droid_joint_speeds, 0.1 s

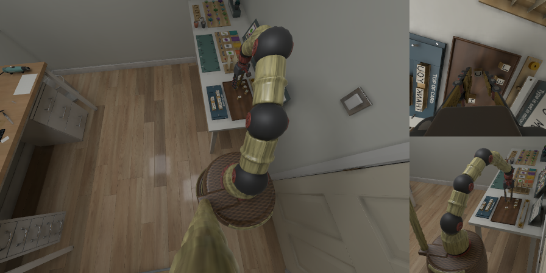R joints 20 41 19 72 0 48 -32, 693 -242 55, 1 -1 -100, 22 -98 1, 31. Torso joints 203. Base. Camera 34 174 869, 35 -9 -93, -25 -97 0

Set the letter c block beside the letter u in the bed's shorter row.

[0.00, 0.05, 0.04, -0.01, 0.00, -0.08, 0.00, 0.76, 0.000, 0.000, 0.000, 0.00]
